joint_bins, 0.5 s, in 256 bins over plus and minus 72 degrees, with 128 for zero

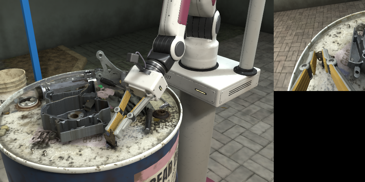R joints -25 30 128 21 -35 -9, 600 211 59, 81 16 -56, 19 -98 0, 16. Camera 950 726 494, -56 -69 -47, -77 64 -1

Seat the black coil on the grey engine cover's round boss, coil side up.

131 117 128 120 140 101 0
